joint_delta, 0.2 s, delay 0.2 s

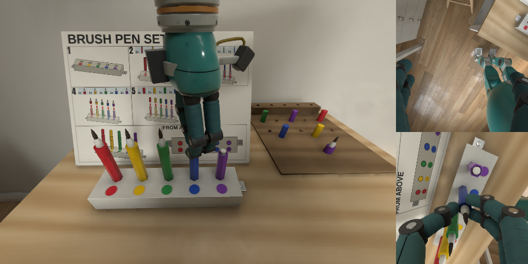R joints 78 49 -71 120 82 -89 -94, 354 -101 125, -1 -1 -100, -100 -1 1, 8, tips 0 -12 145, 12 13 146, -12 14 146. L joints 6 129 23 108 -47 94 -60, 313 358 418, 0 -1 -100, 0 -100 1, 126, tips 0 75 145, 12 -74 147, -12 -74 147. Torso joints 486. Base. Head -24 37. Camera 188 -35 277, 73 -33 -60, -41 -91 0

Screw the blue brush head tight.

R474495528502488477985492t500515493i500488495m500487495 B500500500
